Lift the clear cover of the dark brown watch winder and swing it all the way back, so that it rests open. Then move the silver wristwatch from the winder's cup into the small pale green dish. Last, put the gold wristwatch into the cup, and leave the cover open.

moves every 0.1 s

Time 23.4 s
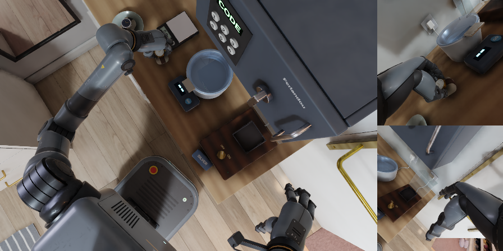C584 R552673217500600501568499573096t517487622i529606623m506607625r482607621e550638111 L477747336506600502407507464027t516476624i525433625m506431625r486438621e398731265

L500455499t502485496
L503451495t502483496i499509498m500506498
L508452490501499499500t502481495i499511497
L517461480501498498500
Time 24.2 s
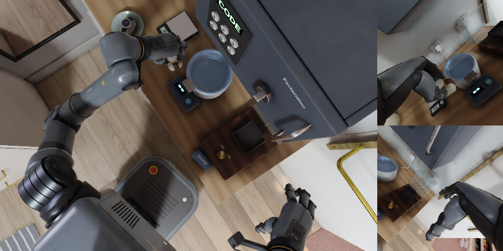C584 R553673217500600501568499573096t517487622i529606623m506607625r482607621e550638111 L492717319511599506410512459027t516475623i525433625m506431625r486438621e405729273

L533498460501497497500e517508494
L533499460501498497500
L534499460501498497500
L534499460501498497500
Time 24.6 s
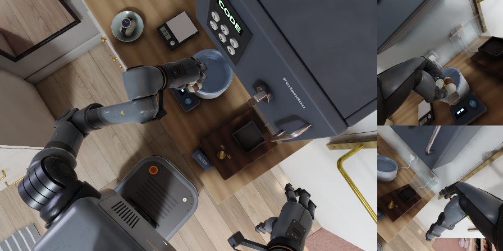C584 R552673217500600501568499573096t517487622i529606623m506607625r482607621e550638111 L507716302514599508412517456027t516475623i525433625m506431625r486438621e413731272

L534499460501497497500
L534499460500497497500
L534499460500498497500
L534499460501498497500
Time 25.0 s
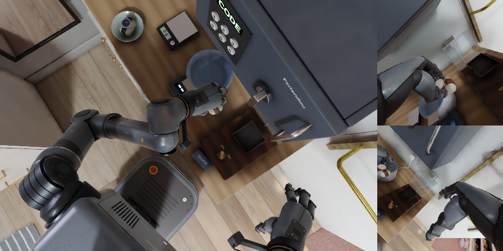C584 R553673217500600501568499573096t517487622i529606623m506607625r482607621e550638111 L522716284518598510415521452027t516475623i525433625m506431625r486438621e424732271

L533500460501497498500
L533500460501497497500
L534502461501498497500
L532507465501498497500
